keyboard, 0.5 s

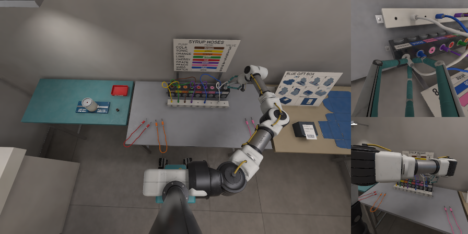R 415 1025 685, -38 89 27, -70 -46 54, 14, tips 0 -12 198, 12 8 199, -11 7 199. Base. Head 0 68. Camera 1169, -1 93 37, 100 1 0

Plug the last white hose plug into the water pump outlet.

> a2 r2 k8 l12 z6 thumb 0 -3 0 index 3 1 0 middle -3 1 0
